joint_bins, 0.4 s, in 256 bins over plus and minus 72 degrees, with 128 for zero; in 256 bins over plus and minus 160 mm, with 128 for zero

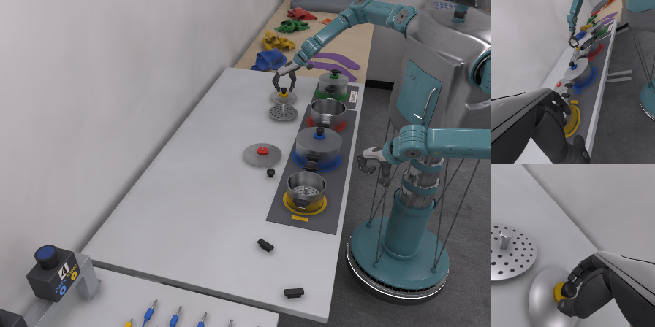R joints 36 84 -59 101 43 -40 62, 436 -516 903, -1 0 -100, 93 -37 -1, 38, tips 15 20 125, 21 73 126, 4 73 125. L joints 88 72 -93 103 113 -54 -49, 440 297 1008, 0 0 -100, -35 94 0, 29, tips 16 -17 107, 16 -77 107, 6 -44 74. Torso joints 364. Base. Camera 1037 1154 1796, -19 -78 -60, -97 24 0

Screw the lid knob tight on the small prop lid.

131 129 126 114 190 147 37 103 128 128 128 128 128 128 128 128 128 128 128 128 128 128 128 128 76 128 128 128 128 128 128 128 128 128 128 128 128 128
